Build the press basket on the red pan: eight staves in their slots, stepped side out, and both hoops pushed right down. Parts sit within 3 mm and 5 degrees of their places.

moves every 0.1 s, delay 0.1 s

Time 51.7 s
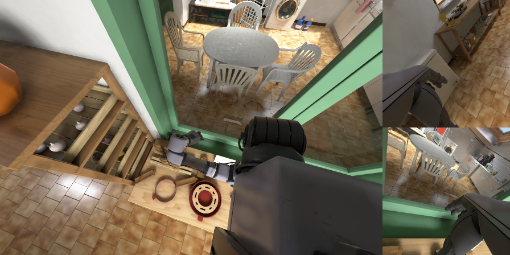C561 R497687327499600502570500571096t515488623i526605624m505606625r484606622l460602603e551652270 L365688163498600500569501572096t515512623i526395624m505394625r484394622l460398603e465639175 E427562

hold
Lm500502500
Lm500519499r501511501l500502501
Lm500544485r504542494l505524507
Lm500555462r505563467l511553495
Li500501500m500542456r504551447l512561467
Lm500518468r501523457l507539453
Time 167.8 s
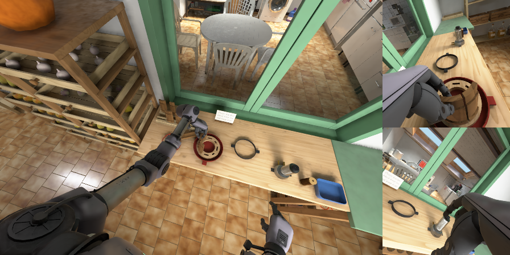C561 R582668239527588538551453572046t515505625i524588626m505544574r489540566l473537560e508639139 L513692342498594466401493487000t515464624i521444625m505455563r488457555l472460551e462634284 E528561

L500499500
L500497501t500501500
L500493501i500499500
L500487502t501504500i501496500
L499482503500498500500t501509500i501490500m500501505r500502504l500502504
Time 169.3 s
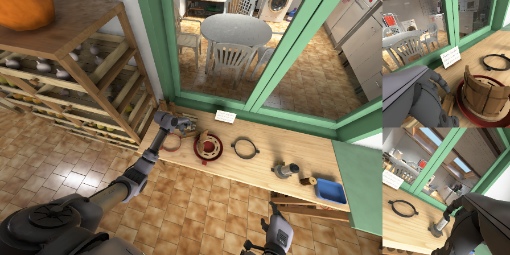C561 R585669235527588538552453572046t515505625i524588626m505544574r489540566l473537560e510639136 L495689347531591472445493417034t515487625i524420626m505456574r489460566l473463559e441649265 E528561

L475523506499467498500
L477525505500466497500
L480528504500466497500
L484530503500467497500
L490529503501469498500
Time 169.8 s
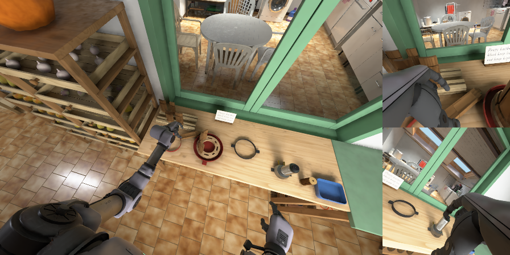C561 R585669235527588538552453572046t515505625i524588626m505544574r489540566l473537560e510639136 L482702351547588496504493400038t515490625i524417626m505456574r489460566l473462559e435653251 E528561

L495527501501473498500
L499520500501481499500
L500512500501489500500
L501505501500495500500
L501502500
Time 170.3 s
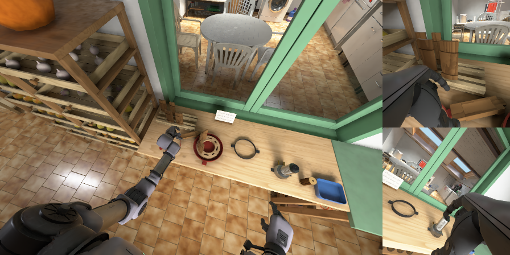C561 R585669235527588538552453572046t515505625i524588626m505544574r489540566l473537560e510639136 L480712352548587514539493408038t515490625i524417626m505456574r489460566l473462559e442654246 E528561

hold
hold
L500503500
L501507501
L503513502501500500500
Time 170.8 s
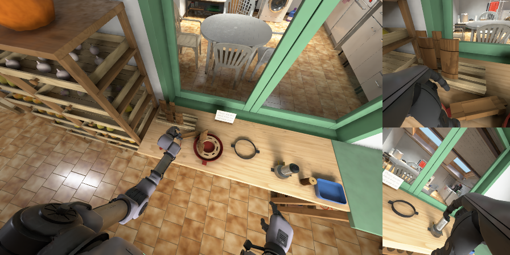C561 R585669235527588538552453572046t515505625i524588626m505544574r489540566l473537560e510639136 L480713352548587514540493409038t515490625i524417626m505456574r489460566l473462559e443654246 E528561

L504519502t500498500i500502500
L504522502t500497500
L504522502t500493500i499506500m500500499r500500499l500500499
L503518502t500498500i500502500m500500501r500501500l500500501
L502513501t500497500i500504500m500500499l500500499
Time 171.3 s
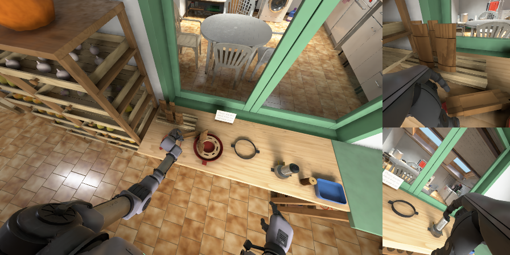C561 R585669235527588538552453572046t515505625i524588626m505544574r489540566l473537560e510639136 L482723353548587515540494409032t515486625i523421626m505456574r489460566l473462559e446653250 E528561

L501508500t500501500i500501500m500500501l500500501
L501505500t500498500i500505500
Lt500496500i500505500
L500500500i499505500
Lt500495500i500505500
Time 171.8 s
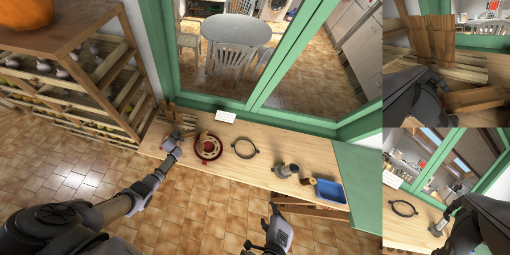C561 R585669235527588538552453572046t515505625i524588626m505544574r489540566l473537560e510639136 L483727353548586515540494409027t515483625i523426626m505456575r489460566l473463560e447652252 E528561

Lt500496500i499505500
Lt500496499m500500499l500500499
Lt501491498i499509497m500500497r500499498l500500498
Lt501486497i499514496r500500497l500500497
Lm500500497r500500497
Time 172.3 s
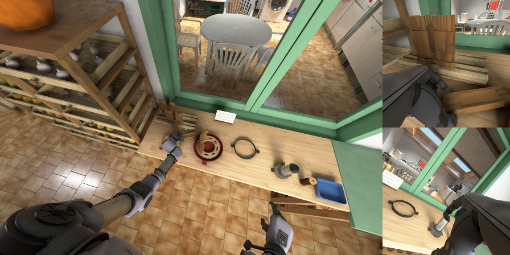C561 R585669235527588538552453572046t515505625i524588626m505544574r489540566l473537560e510639136 L483727353548587515540494409023t515481624i523429626m505456573r489460565l473462559e447653252 E528561

L502500500t502485498i499514497m500500497r500500497l500500497
L504500500500498500500m500500497r500500497
L509500499500496500500m500500497r500500497l500500498
L514500499500494500500t503486497i499515496m500500497r500500497l500500498
L517500499500493500500
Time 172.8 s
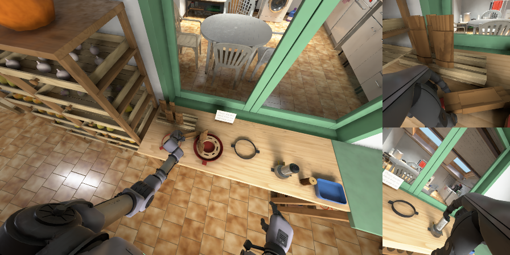C561 R585669235527588538552453572046t515505625i524588626m505544574r489540566l473537560e510639136 L485727353547587517544494410022t514480624i523429626m505456568r489460560l473462555e449652252 E528561

L518499499500492500500m500500497r500499497l500499498
L518499498500492500500t502487497i499513497m500500497l500499498
L519500498500492500500t500495500i500503500m500500497
L518501498500492500500t499502501i500497502m500499498r500499499l500499498
L515501499500493500500i500497502r500498500l500499499
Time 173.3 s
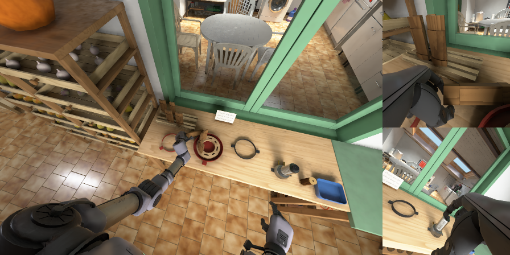C561 R585669235528588538552453572046t515505625i524588626m505544574r489540566l473537560e510639136 L495727353544587524557494418001t516466622i521444622m505456564r488459557l473462552e457650253 E528561

L511502500500495499500t500501501i500499501m500499501l500499500
L506503500500497499500r500500501
L502503500t500498500i500502500l500500501
L501503499t500498500i500502500m500501501
L500502500t500503501i500496501m500501503r500501502l500501502
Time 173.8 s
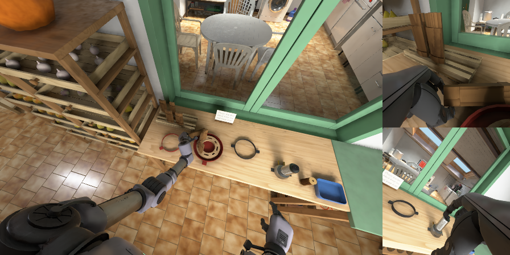C561 R585669235527588538552453572046t515505625i524588626m505544574r489540566l473537560e510639136 L499728352543586527562493422004t515468623i521442624m505455564r488458557l472461552e462649256 E528561

Lt500513502i502486502m500501506r500501505l500501505
Lt500518501i502479501m500501508r500501506l501502506
Lt500516500i502483500m500500506r500501506l500501505
Li501490500m500500504r500501504
hold
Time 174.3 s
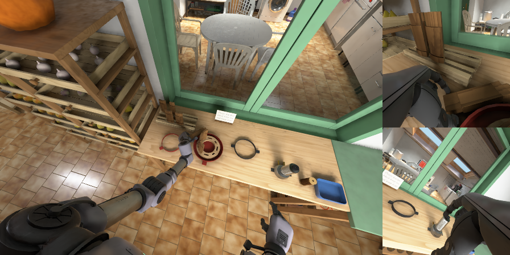C561 R585669235527588538552453572046t515505625i524588626m505544574r489540566l473537560e510639136 L499728352543586527562493422031t515485624i523422625m505457573r489460564l473463559e462648256 E528561

Li500499500r500500501l500500501
hold
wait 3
L500497500
L499494500
L497487498500500501500
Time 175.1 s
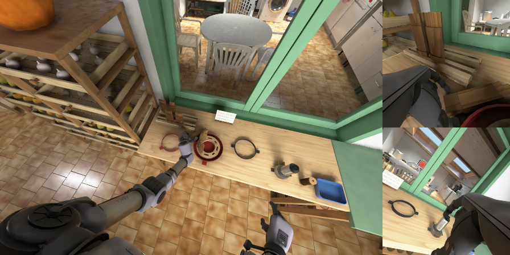C561 R585669235527588538552453572046t515505625i524588626m505544574r489540566l473537560e510639136 L499728353543586527562493422034t515488624i523420625m505457574r489460566l473462560e462649256 E528561

L493479496499501502500
L487472490499504503500
L480468483499506505500
L473467474499509507500
L468468469499511509500
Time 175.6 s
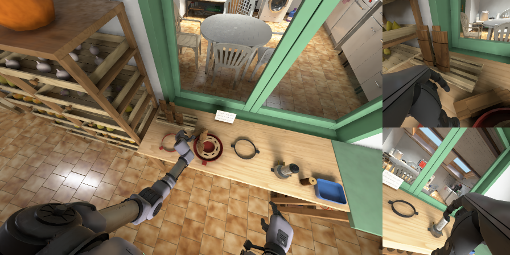C560 R582668239527588538551453572046t515505625i524588626m505544574r489540566l473537560e508639139 L490715351540589524558495419034t515488624i523420625m505457574r489460566l473462560e454652247 E528561

L464469465499512510500
L463470464499512510500
L461471463500512510500
L462473463500512510500
L462473462501512510500
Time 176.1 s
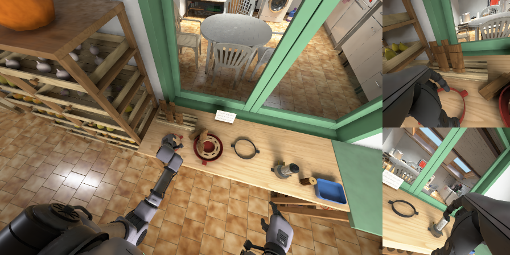C561 R585669235527588538552453572046t515505625i524588626m505544574r489540566l473537560e510639136 L473698329528595515539503408034t515488624i523420625m505457574r489460566l473462560e444655221 E528561

L462474462501511510500
L461475462501511510500
L460475461502512510500
L461476461503512510500
L462479461503512509500
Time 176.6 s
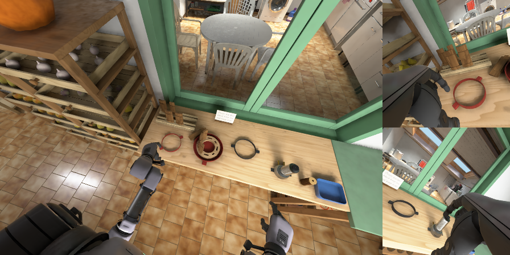C561 R585669235527588538552453572046t515505625i524588626m505544574r489540566l473537560e510639136 L452684307513598513516511402034t515488624i523420625m505457574r489460566l473462560e424648200 E528561

L465484464503511508500
L468488468503509507500
L479494479502506505500
L488498488501504503500
L496500495
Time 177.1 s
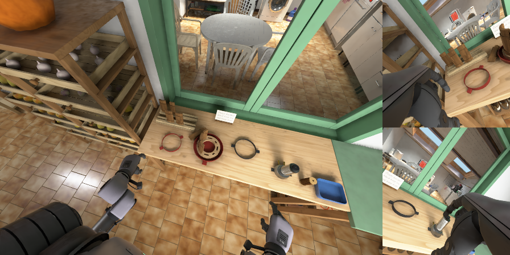C561 R585669235527588538552453572046t515505625i524588626m505544574r489540566l473537560e511639136 L434676290501599517496517402034t515488624i523420625m505457574r489460566l473462560e394627186 E528561

hold
L500501500
hold
hold
B501500501
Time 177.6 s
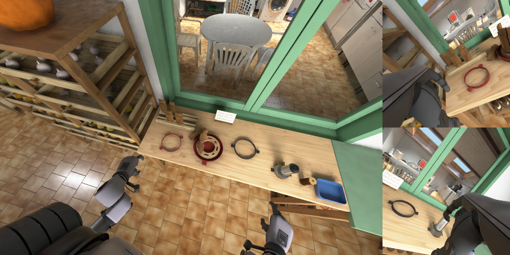C561 R585669235527588538552453572046t515505625i524588626m505544574r489540566l473537560e510639136 L432676288501598517495517402034t515488624i523420625m505457574r489460566l473462560e390624185 E528561

B505504506
B512511515
B521519525
B529527535
B536534544
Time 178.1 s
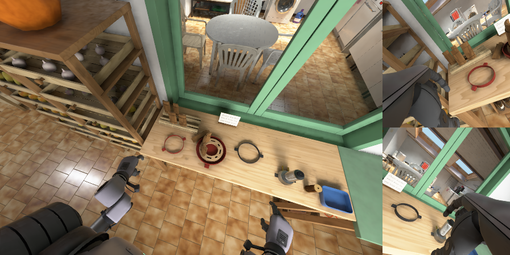C560 R582668242527588538551453572046t515505625i524588626m505544574r489540566l473537560e508638142 L429675293501598517496517402034t515488624i523420625m505457574r489460566l473462560e388623190 E528561

B541538550
B544541554
B546544558
B546545558
B546544556
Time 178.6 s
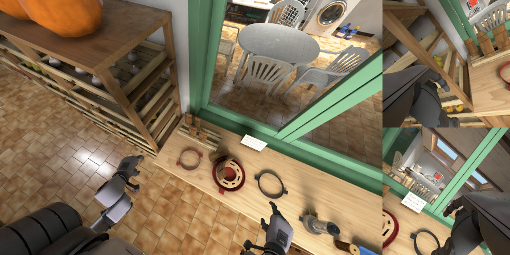C561 R582667245526588539550453573046t515505625i524588626m505544574r489540566l473537560e510638143 L428674293500598517498517402034t515488624i523420625m505457574r489460566l473462560e388623189 E528561

B544542554
B539538549
B533532542
B526524533
B519516523
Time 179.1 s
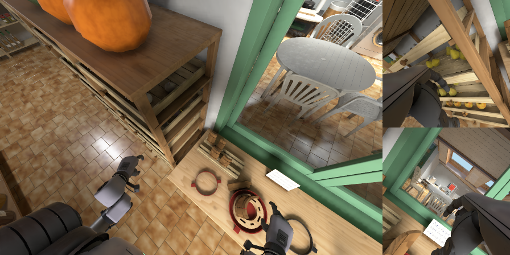C561 R580669239527588538551453572046t515505625i524588626m505544574r489540566l473537560e506640139 L427676290501598517496517402034t515487624i523420625m505457574r489460566l473462560e386625187 E528561

B510509512
hold
hold
hold
hold
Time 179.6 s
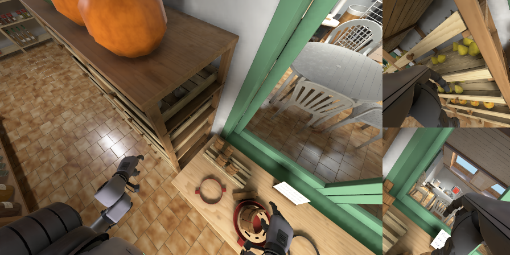C561 R587671237528588537552453571046t515505625i524588626m505544574r489540566l473537560e511641139 L435678291501599517494517402034t515488624i523420625m505457574r489460566l473462560e392627189 E528561

hold
hold
R500502504500499502500t500499500
R500505509499496504500t500503500i500497500
R502512518497492508500t500506500i499494500
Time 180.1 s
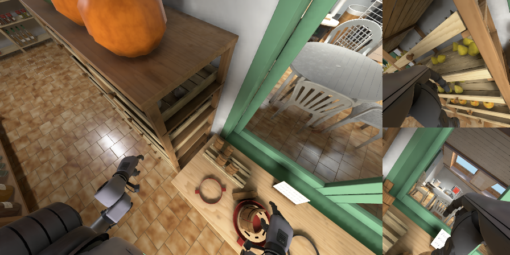C561 R587671238527589538553454572046t515505625i524588626m505544574r489540566l473537560e512642139 L434678292501598517494517402034t515488624i523420625m505457574r489460566l473462560e392627189 E528561

R506521524495489512500t500510500i499491500
R514531527494486515500t500509500i499490500
R521538526493484517500t500508500i499489500
R527542523491483518500t500508500i500495500
R529542520490483517500t500507500i500495500
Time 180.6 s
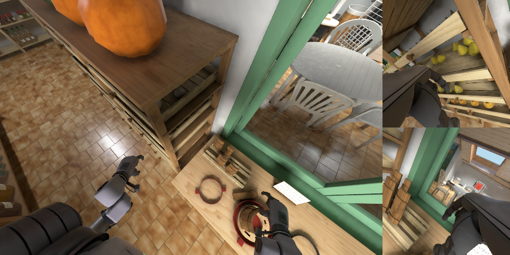C561 R591686250497595532543472586029t515515625i523576626m505544574r489540566l473537560e542649144 L435678292501599517494517402034t515488624i523420625m505457574r489460566l473462560e391627189 E528561

R530544517490484516500t500501500i499493499m500500499
R530544514489484515500t500499500i500498500m500500499
R527541511489485514500t500502500m500501500
R522534509491487512500i500502500m500500501
R514524505494491508500
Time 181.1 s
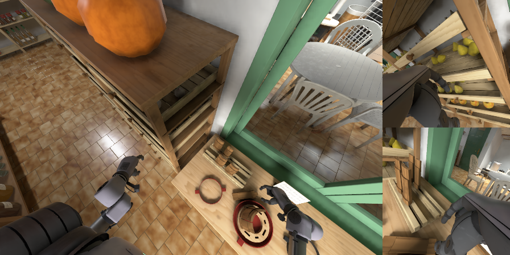C561 R605709258462592507519500598022t515520625i523570626m505544574r489540566l473537560e572649167 L435678292501598517494517402034t515488624i523420625m505457574r489460566l473462560e392627189 E528561

R507515502496495504500
R502507499
R500503499499500500500
hold
hold
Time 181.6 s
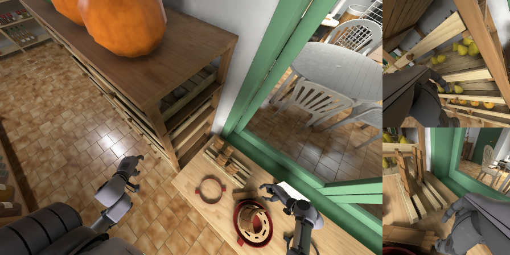C561 R609716259454589498509508599020t515522625i523570626m505544575r489540566l473537560e577648180 L435678292501598517494517402034t515487624i523420625m505457574r489460566l473462560e392627189 E528561

hold
hold
R500500499
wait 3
R500503499
R499506499
R497512499499500500500
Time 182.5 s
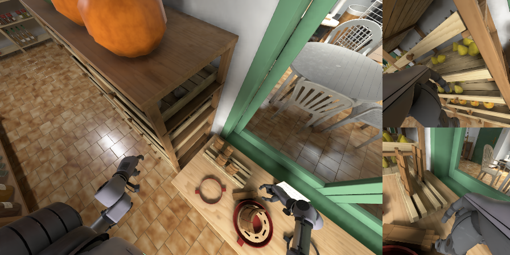C561 R609717258454589497510508599020t515523625i523570626m505544575r489540566l473537560e577648180 L435678292501598517494517402034t515488624i523420625m505457574r489460566l473462560e392627189 E528561

R496518499t500503500i500498500
R496520499499501500500
R496519500t500507499i499494499m500500498r500500499l500500499
R497516500t500501500i500498500m500500499r500500501l500501500
R498513500t500505499i500496499r500500499l500500499
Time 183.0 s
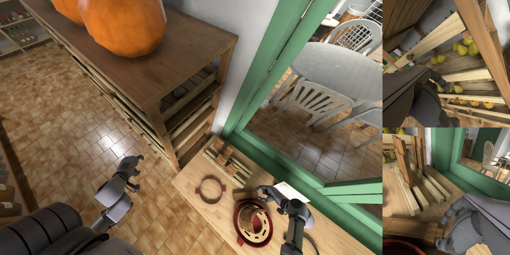C561 R607727258454589497510509599013t515527624i522566625m505544574r489540566l473538559e575649184 L435678292501598517494517402034t515488624i523420625m505457574r489460566l473462560e392627189 E528561

R499508499t500501500i500500501m500500501r500500501l500500501
R500504500t500504500i500497500
Rt500503500i500497500
Rt500504500i500495500
Rt500504500i500496500
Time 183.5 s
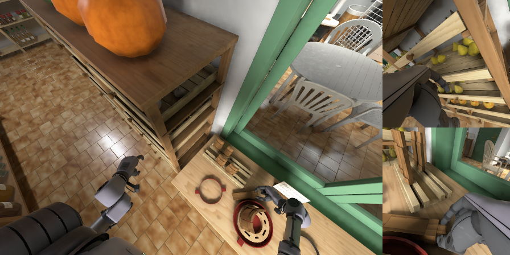C561 R607730258454589497511509599007t515531624i522563625m505544574r489540567l473538560e575649187 L435678292501598517494517402034t515487624i523420625m505457574r489460566l473462560e392627189 E528561

Rt500504500i500496500
Rt500503499i500497499m500500499r500500499l500500499
Rt501507497i500493497m500500497r500500497l500500498
Rt501511496i499489496l500500497
Rm500500497r500500497
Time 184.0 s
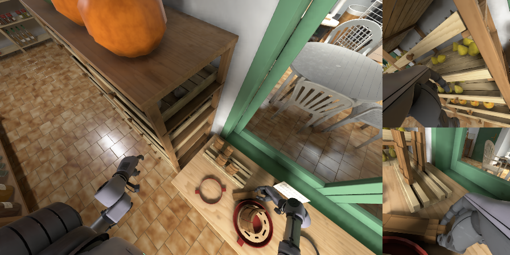C561 R607730258454589497511509599005t515533624i522561625m505544573r489540565l473538559e575649187 L435678292501598517494517402034t515488624i523420625m505457574r489460566l473462560e392627189 E528561

R500498500m500500497r500500497l500500498
R499494500m500500497r500500497l500500498
R498487499m500500497r500500497l500500498
R497480499
R493472499500500499500t503510497m500500497r500501497l500500498
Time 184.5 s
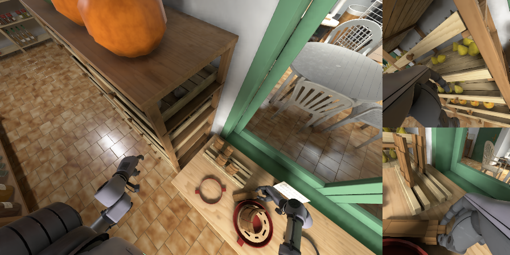C561 R606726257455589496511509599004t514533624i522560625m505544568r489540560l473538555e574649184 L435678292501598517494517402034t515488624i523420625m505457574r489460566l473462560e392627189 E528561

R488465499501500498500
R481461498501500496500m500500497r500501497l500501498
R476460497501500494500
R469461497501499493500m500501498r500501498l500501498
R463462497501499491500
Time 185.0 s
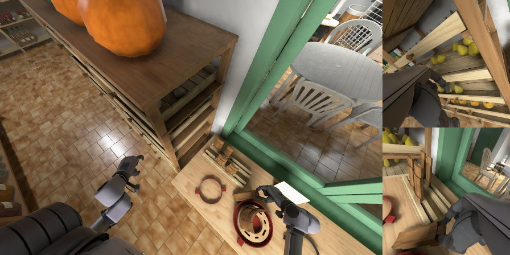C561 R597706256463593498511507599004t514533624i522561625m505544564r488541556l473539553e569651169 L435678292501599517494517402034t515487624i523420625m505457574r489460566l473462560e391627189 E528561

R461464497501500491500
R463464496501501491500m500500499r500501500l500501499
R476465495501502493500
R493467495501503496500
R517472491500506498500
